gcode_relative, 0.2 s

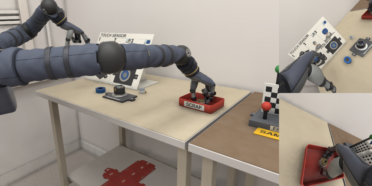R 756 -386 872, 0 0 -100, 96 -28 0, 34, tips 15 22 124, 24 71 125, 6 71 125, -10 40 66, -22 39 60. L 458 144 1062, 0 0 -100, -100 0 0, 96, tips 15 11 123, 23 -103 125, 6 -105 125, -10 -40 68, -21 -39 62. Base. Camera 30 -1017 1209, 53 79 -30, 82 -57 -3

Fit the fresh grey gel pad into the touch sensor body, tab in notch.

T1 G91 G1 X0.0 Y0.0 Z19.9 A0.0 B0.0 C2.5 S34.6
T2 G91 G1 X10.5 Y-14.5 Z-8.6 A0.0 B0.0 C0.5 S77.1
T2 M100 (thumb) 0.0 -7.9 0.0
T2 M100 (index) 1.0 9.4 -0.4
T2 M100 (middle) 0.0 9.1 0.0
